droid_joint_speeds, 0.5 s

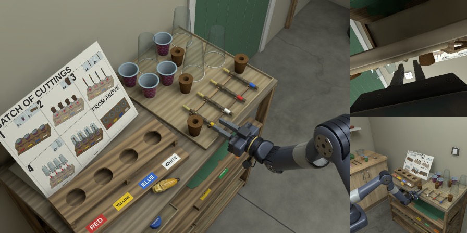R joints 18 73 76 -28 -59 -166, 743 -131 42, 99 10 -6, -10 100 0, 27. Torso joints 492. Base. Camera 274 550 1139, 43 -43 -79, -70 -71 1

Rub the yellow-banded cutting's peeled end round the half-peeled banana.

[-0.01, 0.09, -0.12, 0.01, 0.02, 0.00, 0.76, 0.000, 0.000, 0.000, 0.000]
